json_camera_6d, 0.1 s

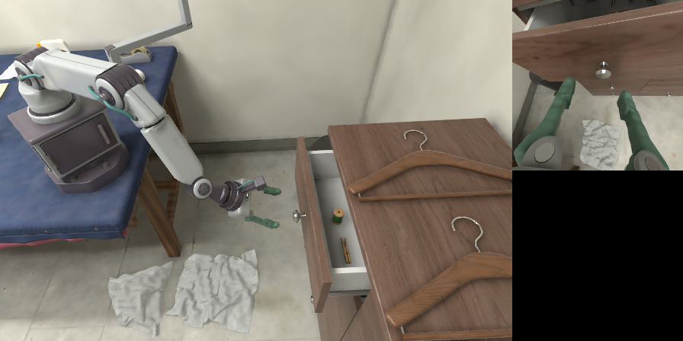R 42 95 796, 76 28 59, -8 94 -34, 70. Camera 751, -4 -68 -74
{"arm": {"position": [0.042, 0.095, 0.796], "rotation": [0.646, -0.209, -0.734, -0.081, 0.937, -0.339], "gripper": 0.070}}

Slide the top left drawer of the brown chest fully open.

{"arm": {"position": [0.050, 0.110, 0.794], "rotation": [0.602, -0.257, -0.756, -0.060, 0.930, -0.364], "gripper": 0.070}}
